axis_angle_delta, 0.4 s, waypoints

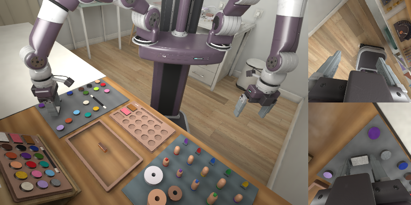R 385 -543 766, 0 1 -100, -98 -22 0, 53. L 429 237 825, 0 0 -100, 0 -100 0, 94. Base. Camera 901 -189 1265, -76 7 -65, 2 100 8

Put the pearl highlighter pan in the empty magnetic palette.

right position: 0.0 0.0 0.0; rotation: -0.13 0.13 0.98 0.3; gripper: 3.3
left position: 0.0 0.1 0.0; rotation: -0.74 -0.68 0.01 0.1
base: 0.0 0.0 0.0
